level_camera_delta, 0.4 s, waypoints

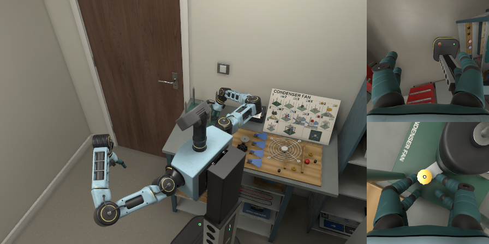R 151 1419 1561, -41 91 -5, -11 0 99, 31, tips 18 -25 131, 19 23 131, -19 22 131, -19 -22 131. L -387 1142 866, 0 100 0, 64 0 77, 112, tips 19 66 131, 19 -66 131, -19 -66 131, -19 66 131. Base. Camera 1457, -2 69 73, 100 4 0

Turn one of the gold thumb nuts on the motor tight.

R518500506500501500496t501503500i500500500m500500500r500500500 L499500500r500500500 B500500500
